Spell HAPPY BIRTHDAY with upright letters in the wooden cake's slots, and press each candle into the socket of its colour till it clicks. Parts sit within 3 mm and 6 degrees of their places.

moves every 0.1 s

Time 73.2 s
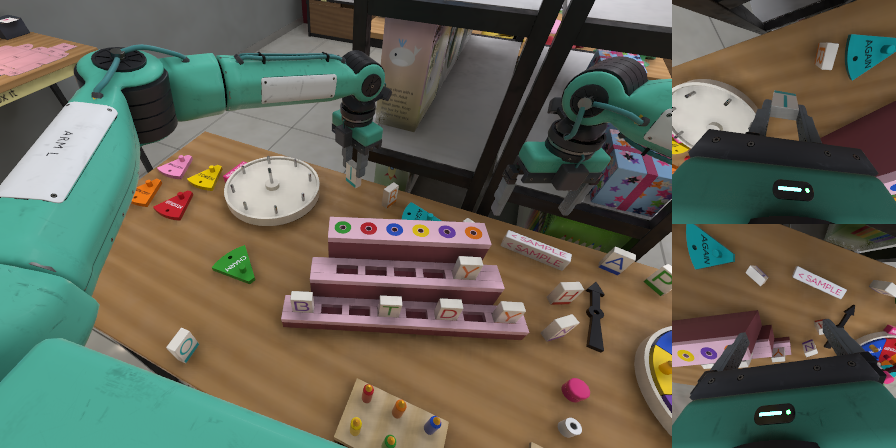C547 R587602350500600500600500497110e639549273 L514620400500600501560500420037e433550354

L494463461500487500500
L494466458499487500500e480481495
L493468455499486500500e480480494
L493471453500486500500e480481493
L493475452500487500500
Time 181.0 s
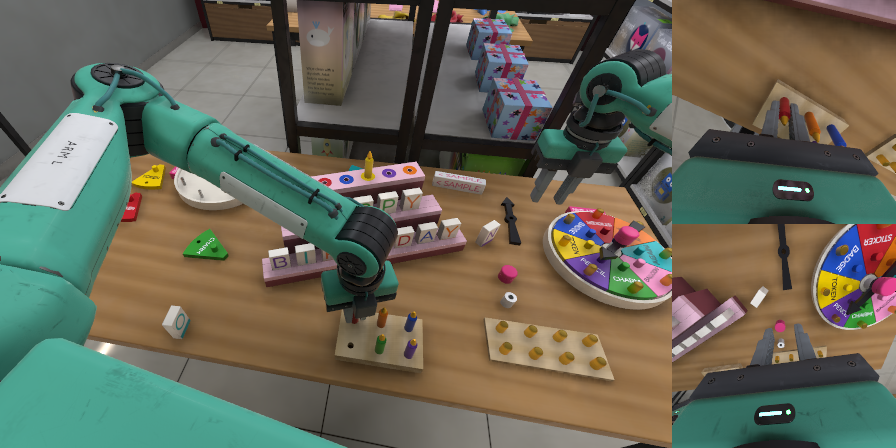C547 R599603358500600500598500482030e638554274 L509636316500600500598500519014e429554354

hold
L500494499
L500484499
L498474506
L495467517
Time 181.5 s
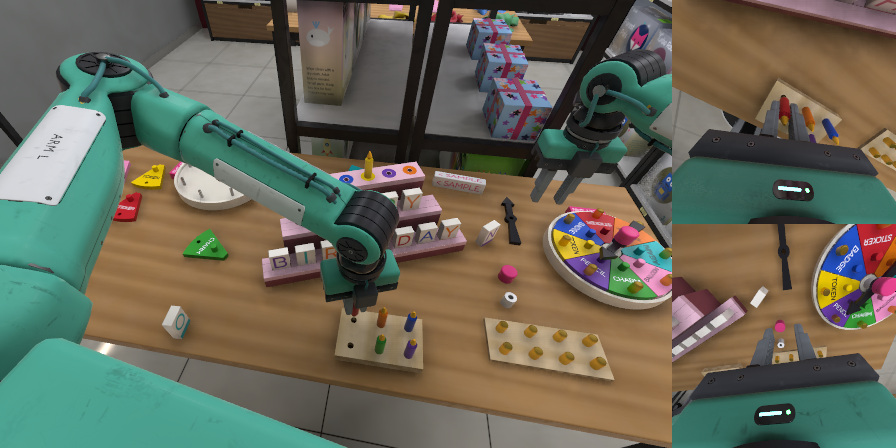C547 R599603358500600500598500482030e638554274 L509628319500600500598500519014e427551353

L492465528
L491466535
L490468540500499500500e478482492
L489470542
L489471542500500500500
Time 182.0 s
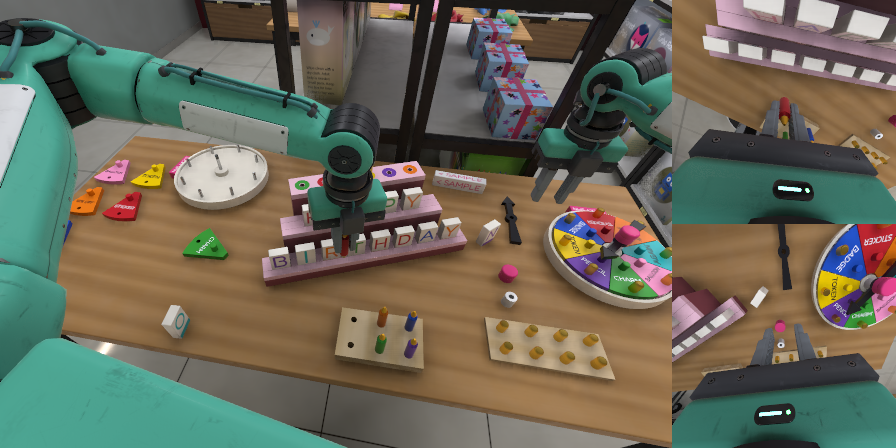C547 R599602358500600500598500482030e638554274 L505610340500600500598500519014e414540350

L489473542
L489475543
L489475544
L488477544e495493497
L489479544500499500500e500494499
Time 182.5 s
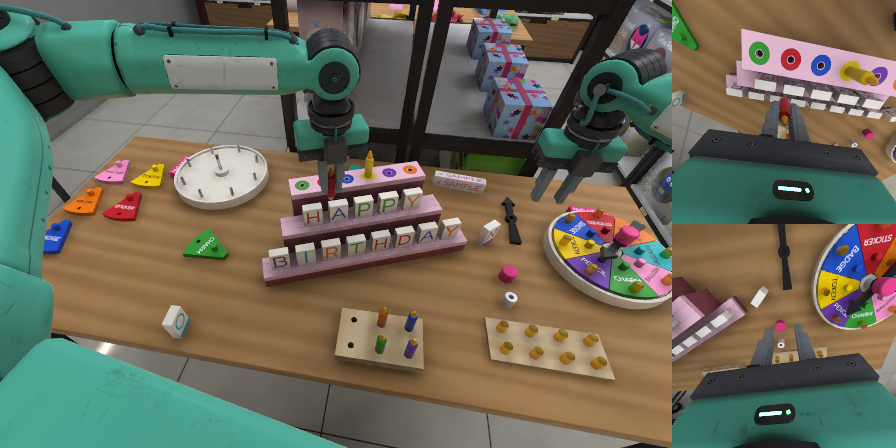C547 R599602358500600500598500482030e638554274 L500599362500600500598500519014e408537347

L490484539e502496500
L492493529
L495501517
L498507507
L500508501
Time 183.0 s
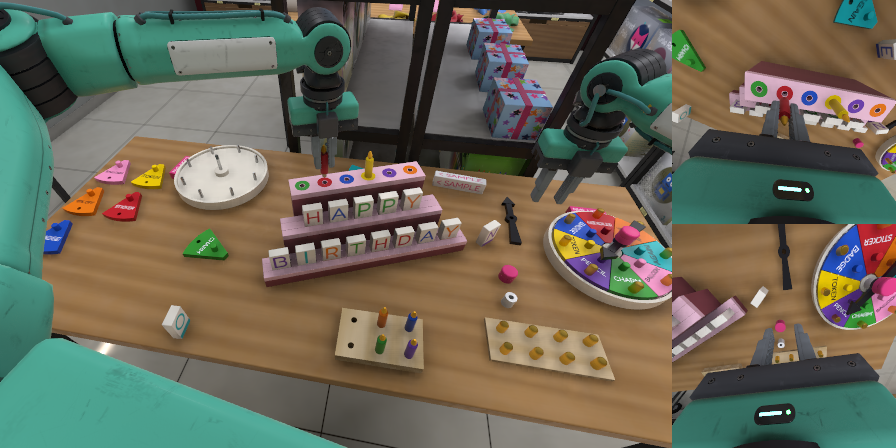C547 R599602358500600500598500482030e638554274 L497597376500600500598500520014e408537347

L500506498
L500504498
hold
hold
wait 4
L500500499502500501500
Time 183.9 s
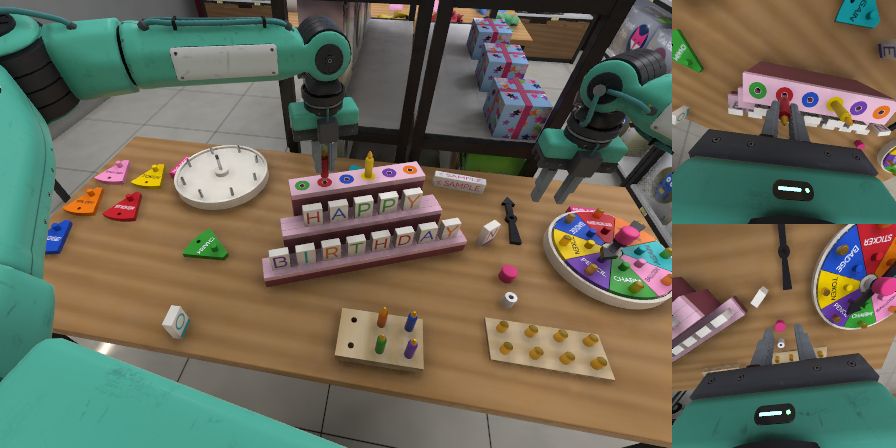C547 R599602358500600500598500482030e638554274 L497599376500600500598500520014e408538347

L500502500503500501500
L500503500502500501500
L500504499
L500505499
L500505499
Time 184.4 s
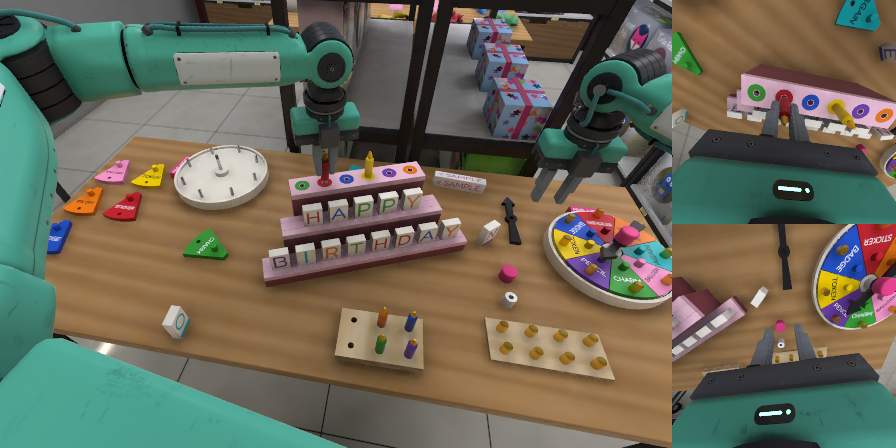C547 R599602358500600500598500482030e638554274 L497601376499600503598501520014e409539347

L499503499
hold
hold
hold
L500505499
L500509499
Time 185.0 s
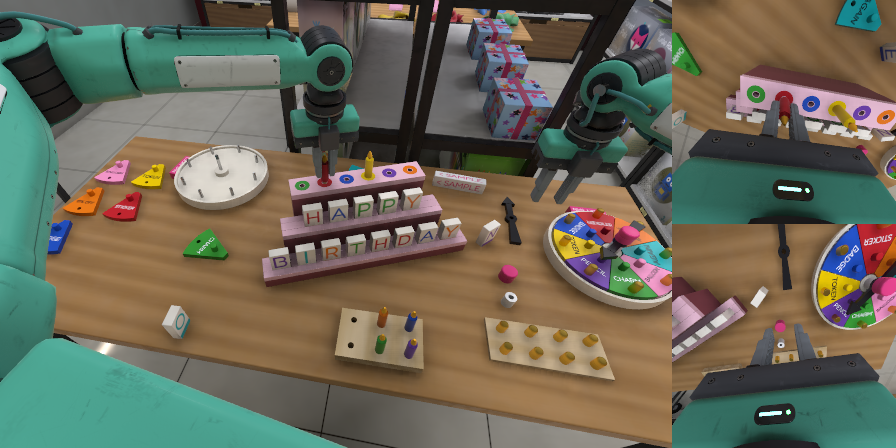C547 R599602358500600500598500482030e638554274 L497602376499600503598501520014e409539348

L500509498
L500509498
L500507498
hold
L500504498
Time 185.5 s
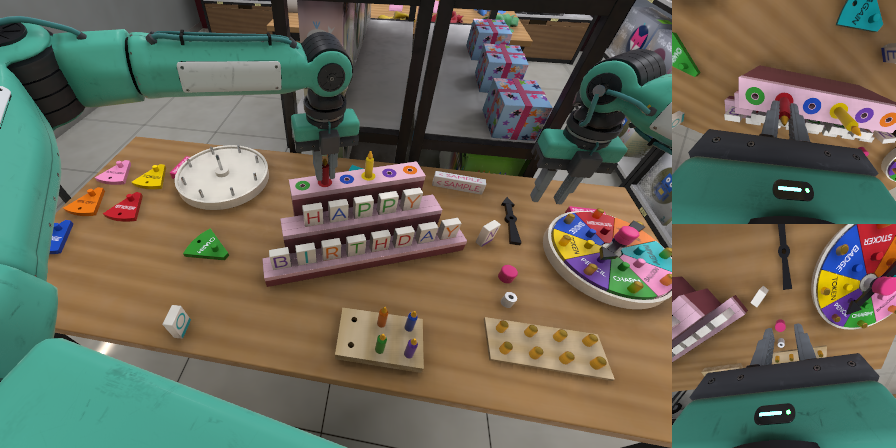C547 R599602359500600500598500482030e639554274 L497604376499600504598500520014e409540348

L500501498
L500500498
hold
hold
L500499499500500500500
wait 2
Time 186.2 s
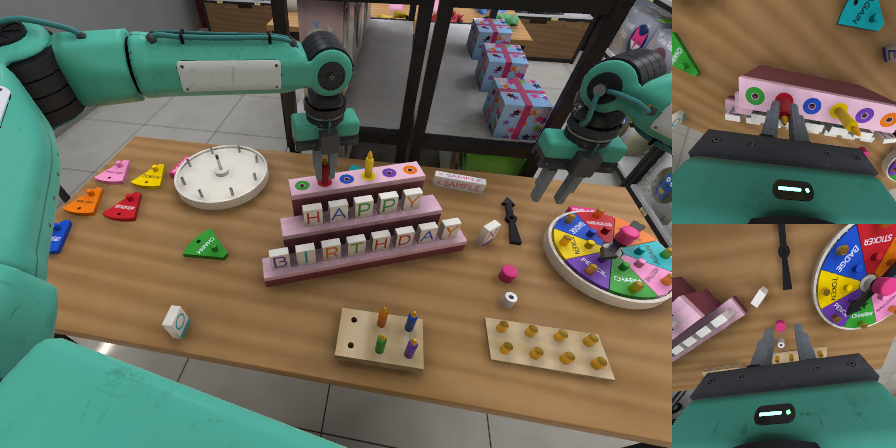C547 R599602358500600500598500482030e638554274 L497604376499600503598501520014e409540348

hold
L500499498500500500516
hold
hold
hold
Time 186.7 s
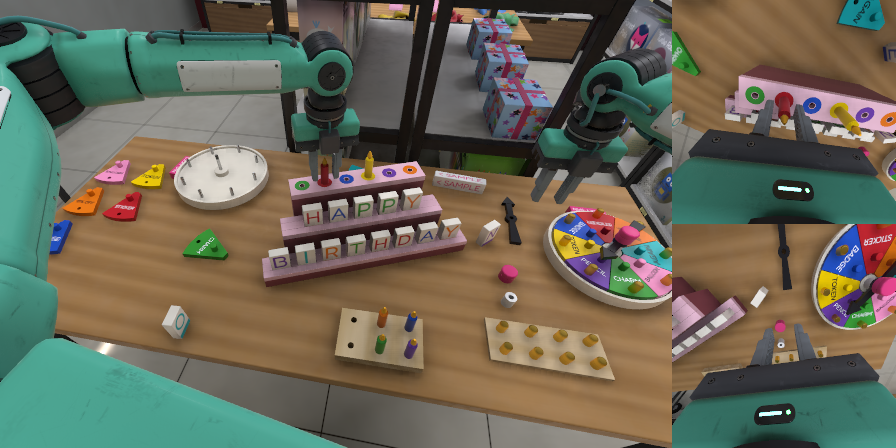C547 R599602358500600500598500482030e638554274 L497604376499600503598501520030e409540348

L499494499
L500482499
L500472499
L501469497
L504473490
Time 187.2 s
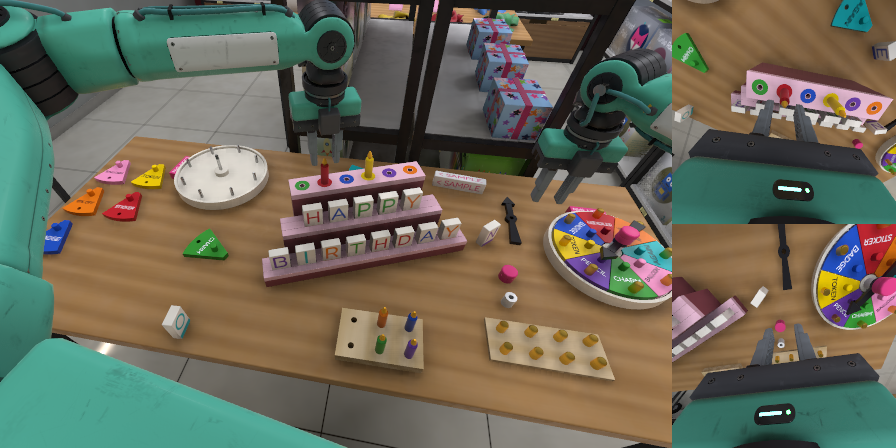C547 R599602358500600500598500482030e638554274 L498592375499600503598501520030e409536347

L510484476
L515497463e507493501
L519506455500501499500e512497503
L521513451e514501505
L521518450e520505507
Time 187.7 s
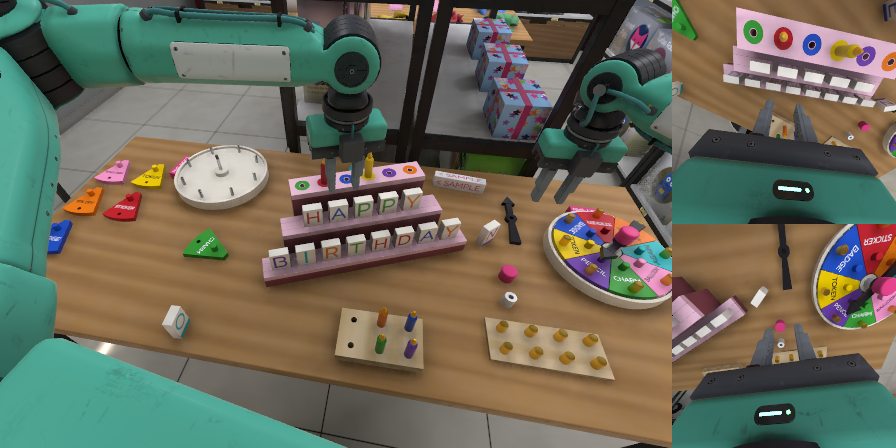C547 R599602358500600500598500482030e638554274 L506594353499600503598500519030e413533348

L521519451499500500500e522503507
L520521452
L520523452499500499500
L520526453
L519527455
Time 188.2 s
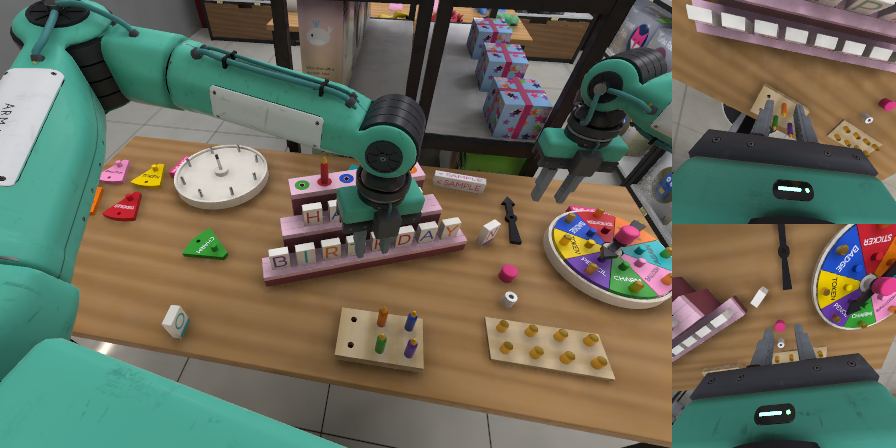C547 R599602358500600500598500482030e638554274 L517607327500600502598500520030e427536351

L517529459499501499500
L514528466
L509525477499500500500e523511503
L504518488e512508502
L500512495
